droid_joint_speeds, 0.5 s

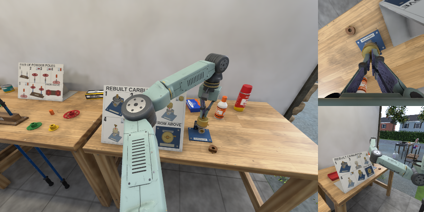R joints -20 106 76 75 78 107 152, 770 -186 149, 0 0 -100, 51 86 0, 3. Torso joints 611. Base. Head 4 32. Camera 246 6 513, 85 6 -53, 7 -100 0

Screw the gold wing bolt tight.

[0.00, -0.01, -0.01, 0.00, 0.01, 0.01, 0.27, 1.00, 0.000, 0.000, 0.000, 0.000, 0.00, 0.00]
